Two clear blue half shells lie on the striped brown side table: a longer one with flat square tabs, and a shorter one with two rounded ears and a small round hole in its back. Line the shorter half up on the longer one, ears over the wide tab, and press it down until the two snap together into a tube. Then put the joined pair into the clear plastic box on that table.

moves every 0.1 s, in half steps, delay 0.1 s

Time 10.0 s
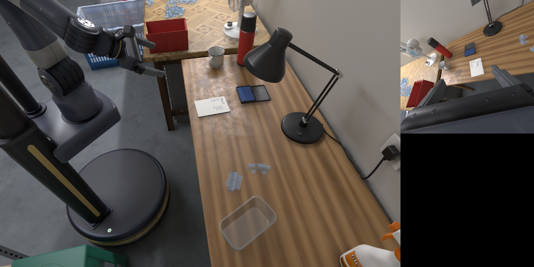C551 R462613419569560541530527409110e358536431

hold
R512508493
R532520480497502504500
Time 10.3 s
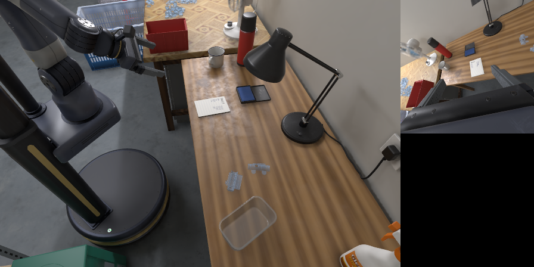C551 R463613419569560541530527409110e358536431

R554538466495506507500
R569552455494506510500
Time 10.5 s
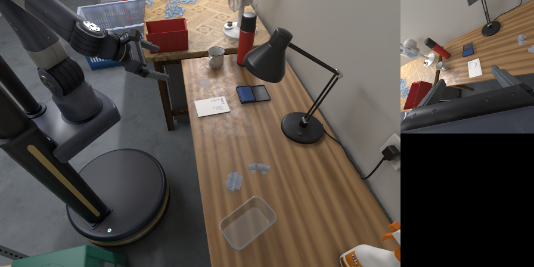C551 R467616416568562539529527408110e362535428

R577560449494508510500
R579564445492510511500
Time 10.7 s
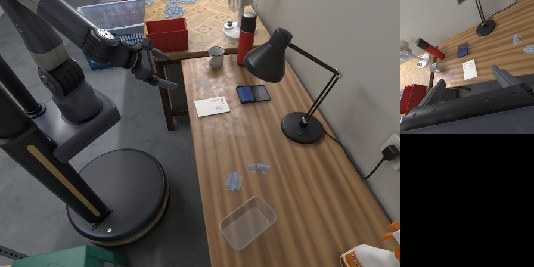C551 R477623409566566536525526407110e378534419

R578566446491510512500
R575566450491510512500
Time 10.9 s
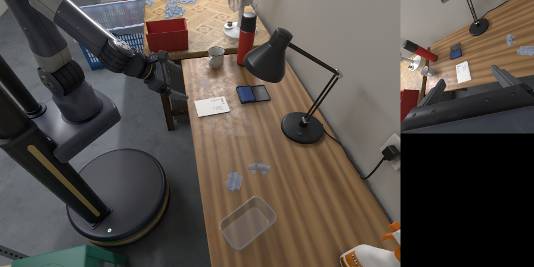C551 R483629405565569532521524405110e384534416

R575570450492510514500
R572568449492510514500
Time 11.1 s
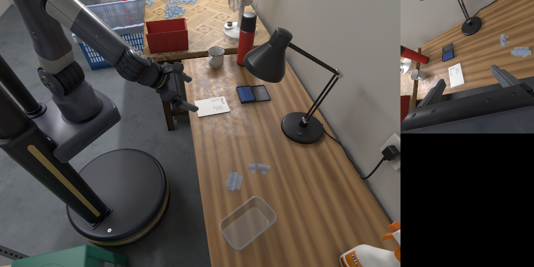C551 R492636399562573528517522404110e395536411

R574568448491512512500
R572568449491512512500
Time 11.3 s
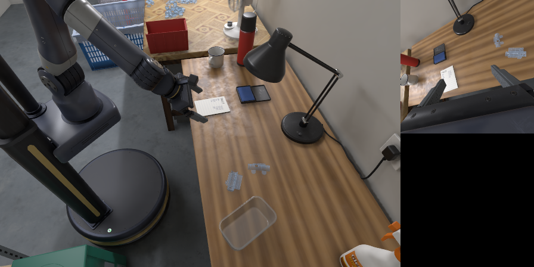C551 R502646392558578522511519402110e411542405

R572568449489512513500
R574570448489512513500
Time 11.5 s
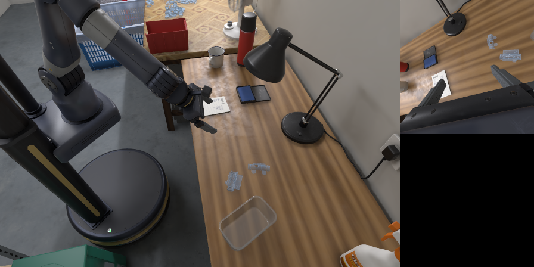C551 R507652388556581518508517402110e415545403

R575568450489512513500
R572566452489512513500
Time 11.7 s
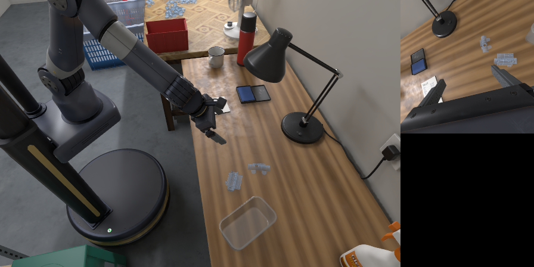C551 R516659383552584513503514401110e425551400

R573566451488512511500
R573564451490512510500
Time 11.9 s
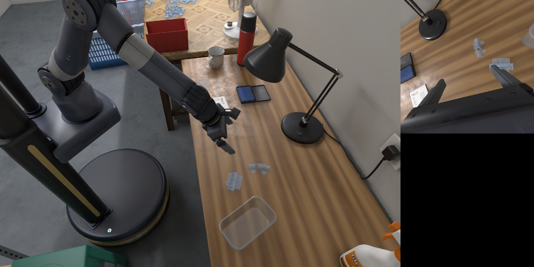C551 R524667377549587507498509400110e433559397

R572560452490512510500
R567552456490512510500
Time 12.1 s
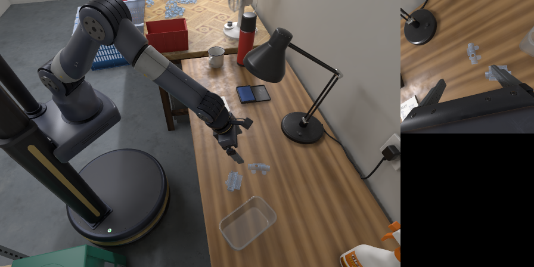C551 R534676371544590501493505400110e444572394

R554538466492508507500
R541526475496506505500
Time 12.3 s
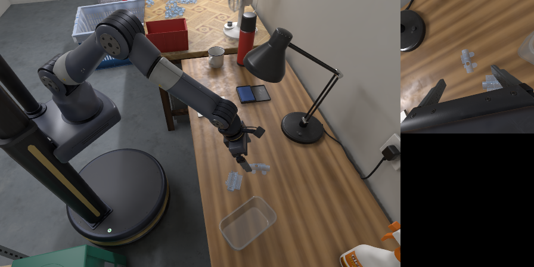C551 R540681367541591497489502401110e449580393

R525514484496504502500
hold
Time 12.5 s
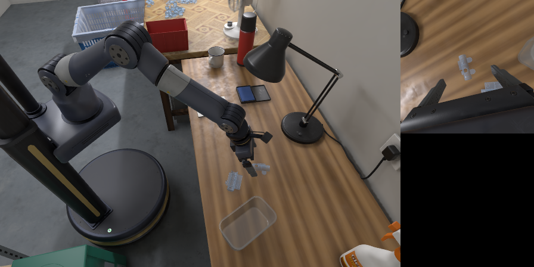C551 R543683365540592496488500401110e452584392

hold
hold
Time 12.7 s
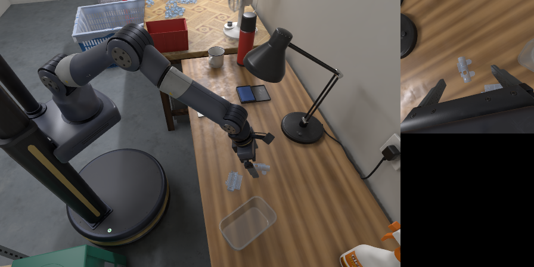C551 R543683365540591495488500401110e452584392

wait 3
R498496501
hold
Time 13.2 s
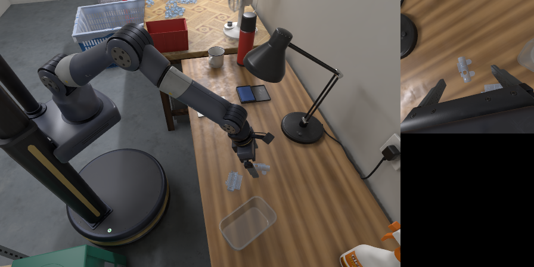C551 R543683365540591495488500401110e452584392

hold
R499500503500500500460
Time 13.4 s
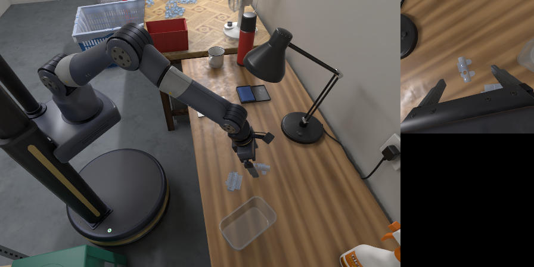C551 R543682365540591495488500401110e452584392

R507506505500500500460
R516516509500500500460
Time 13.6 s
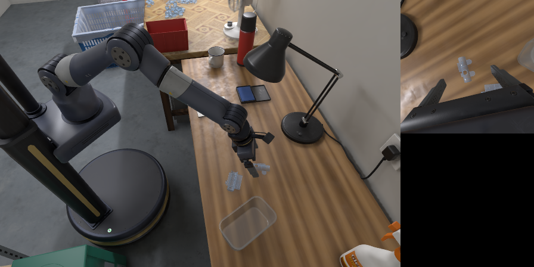C551 R544683365540591495488500401100e452585393

R521530509500500500460
R523542508500500500460
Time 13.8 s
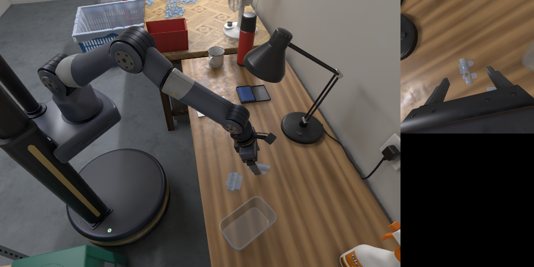C551 R546686366540591495488500401082e454589393

R521542505500500500465
R515534503
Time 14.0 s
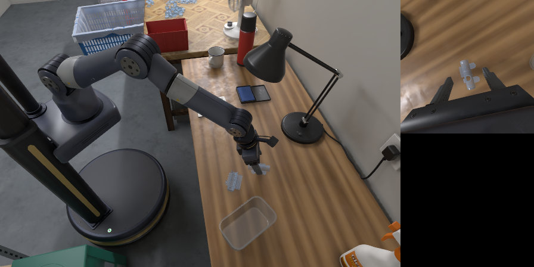C551 R548690367540592495487500401068e455592393

R509522500499500498500
R504514500
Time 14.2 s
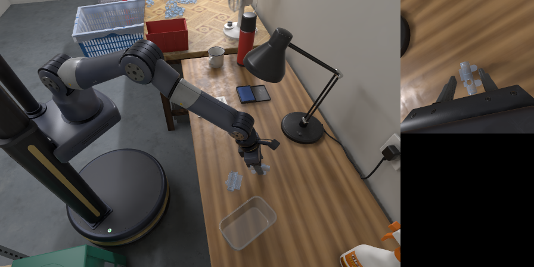C551 R550694367540592495487500401046e457597393

hold
hold
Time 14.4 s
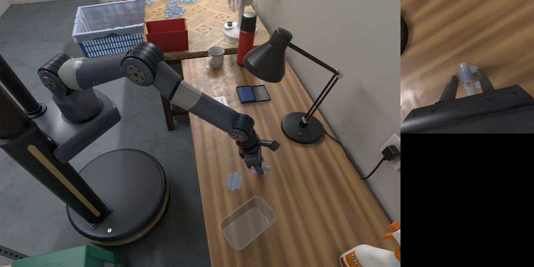C551 R550695367540591495487500401047e458598393

R498498501
hold
R498498501500500500460
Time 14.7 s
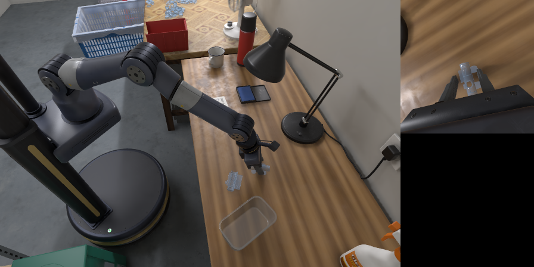C551 R550695367540591495487500401047e457598393

R498498501500500500460
R500498500500500500460
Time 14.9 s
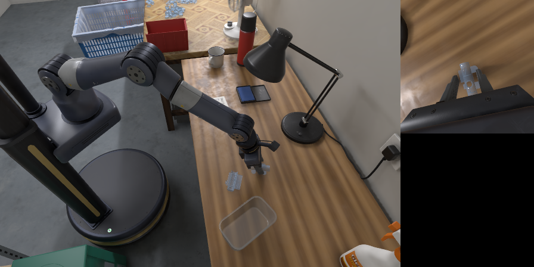C551 R550695367540591495487500401034e458598393

R500498500500500500466
hold
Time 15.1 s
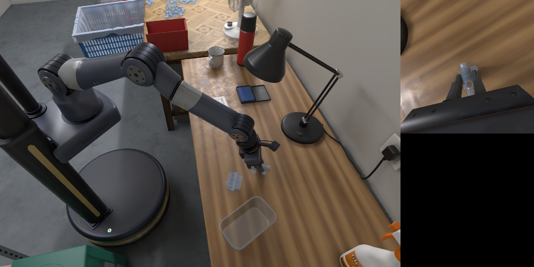C551 R551695367540591495488500401021e458598393

hold
R498496501
R497478499
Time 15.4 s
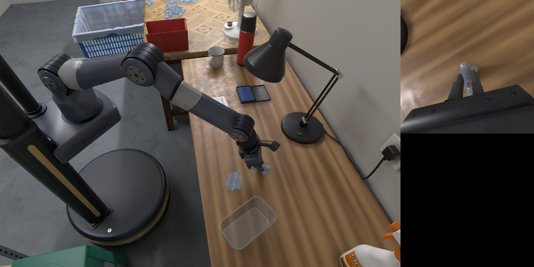C551 R551695367540591495487500401020e458598393

R495456498500496500500
R485430490500482500500
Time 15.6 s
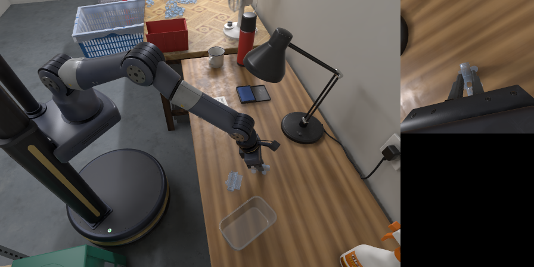C551 R550693367540591495487500401020e457597393

R473414480500466500500
R465420469500456500500
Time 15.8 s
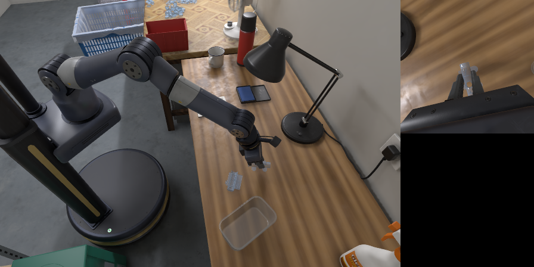C551 R549684365541591498496500400020e453589391

R457438464500448500500
R450456459500444500500
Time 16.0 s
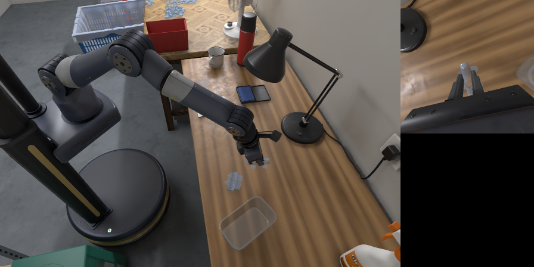C551 R545676361540591505514500401020e450585387

R446466456500440500500
R445480453502436499500
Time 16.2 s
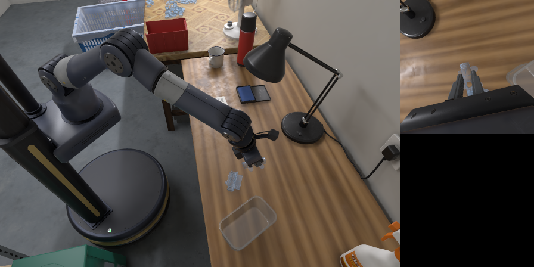C551 R541673358539592511529500404020e448584385

R442492452502436499500
R438504450500432500500
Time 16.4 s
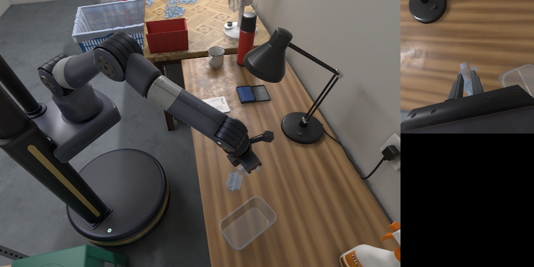C551 R535671353535591520550500414020e446585380

R439516451500430500500
R447532458500434500500
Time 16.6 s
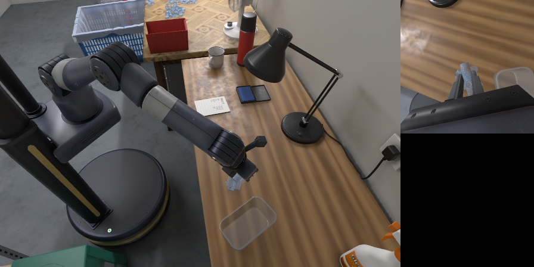C551 R528671347529591529570500429020e445588374

R457542467499442498500
R471546480499454498500
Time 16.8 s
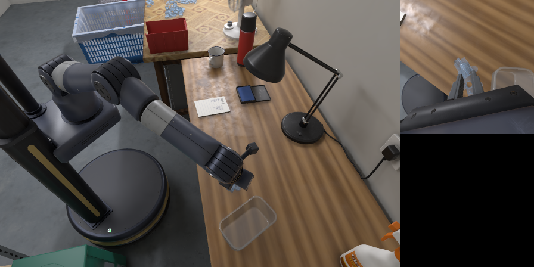C551 R523674342521591535586500448020e445596370

R484542491500470500500
R493524499498486501500
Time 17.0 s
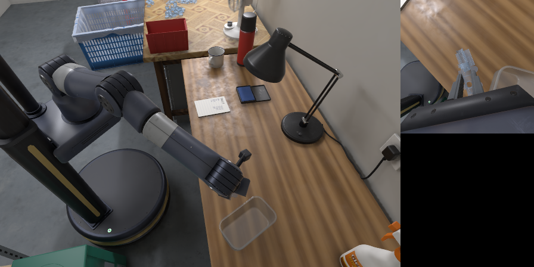C551 R519680340514591539595500467020e446607366

R496508502
R499498503
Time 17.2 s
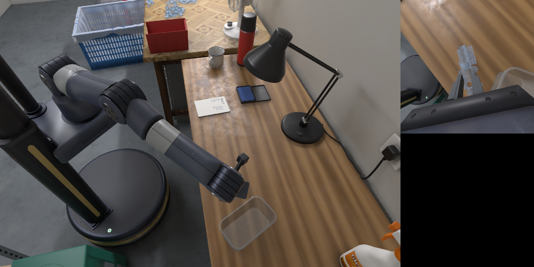C551 R518682339512591539596500471020e446607366

R499498503500500500500
R500498504
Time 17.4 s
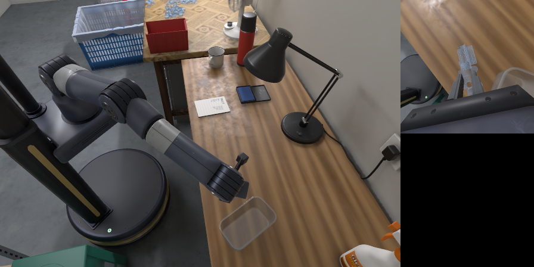C551 R518682340512591539596500471020e446607366

R504502516
R510502531
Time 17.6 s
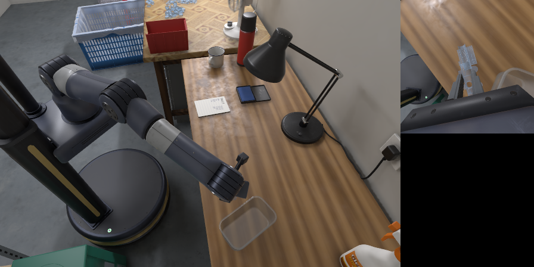C551 R519683340512591539596500471020e446607366

R515506549
R517510559500500500500
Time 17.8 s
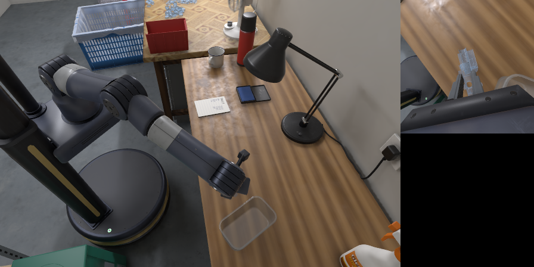C551 R521683346512591539596500471020e447604369

R514516554
R511518542
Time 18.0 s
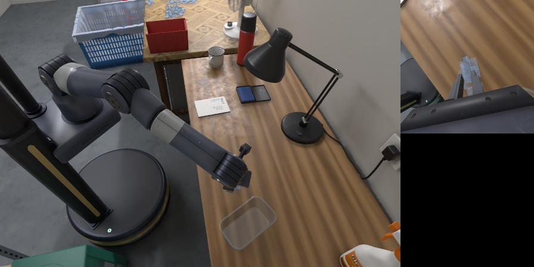C551 R522685351512591539596500471020e448603371

R507520526
R501518511
